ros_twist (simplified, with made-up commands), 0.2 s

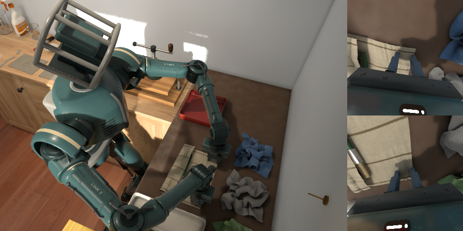R 481 -96 13, 0 0 -100, 100 -8 0, 27. L 501 110 13, 1 1 -100, 100 -9 1, 29. Base. Camera 529 -540 1017, -21 63 -75, 95 33 1

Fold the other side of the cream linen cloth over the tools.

right_twist: {linear: {x: -0.004, y: -0.002, z: 0.000}, angular: {x: 0.01, y: 0.01, z: 0.00}}
right_gripper: {position: 0.023}
left_twist: {linear: {x: -0.005, y: -0.001, z: 0.000}, angular: {x: 0.00, y: 0.00, z: 0.00}}
left_gripper: {position: 0.022}
cmd_vel: {linear: {x: 0.000, y: 0.000}, angular: {z: 0.00}}
